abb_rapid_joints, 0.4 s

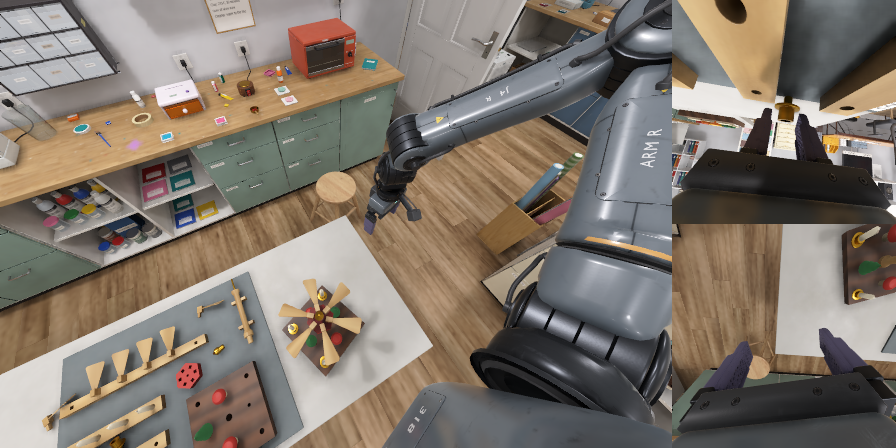R joints -30 128 9 126 -50 12 143, 370 -385 297, 0 0 -100, 0 100 0, 94. L joints 1 37 -6 66 22 -54 64, 435 702 47, 20 74 -64, -96 27 0, 34. Torso joints 583. Base. Camera 209 -47 861, 37 -35 -86, -69 -72 0
T_ROB_R: MoveAbsJ [-30.2,127.8,9.1,125.7,-50.2,11.7,143.3], vmax, fine, tool0;
T_ROB_R: g_MoveTo 94.0;
T_ROB_L: MoveAbsJ [1.1,36.7,-5.5,66.3,22.5,-54.3,63.7], vmax, fine, tool0;
T_ROB_L: g_MoveTo 34.5;
Set_torso [583.3];
Set_base [0.0,0.0,0.0];

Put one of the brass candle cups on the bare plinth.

T_ROB_L: MoveAbsJ [1.1,36.7,-5.6,66.3,22.5,-54.3,63.7], vmax, fine, tool0;
T_ROB_L: g_MoveTo 0.5;
Set_base [-0.1,0.0,0.0];
